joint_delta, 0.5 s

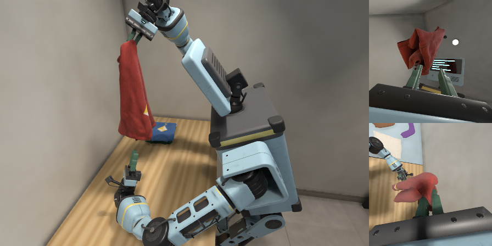R joints 159 6 -65 41 -78 99 -55, 518 -28 1496, 46 47 -75, 81 11 57, 8. L joints 82 30 -84 74 39 93 -76, 501 105 1083, -17 -48 86, -46 81 36, 40. Torso joints 432. Base. Camera 201 704 1650, 12 -84 -54, -99 -14 1

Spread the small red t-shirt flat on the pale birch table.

R498502500504500498501498 L479420515470592533632500 B500500500
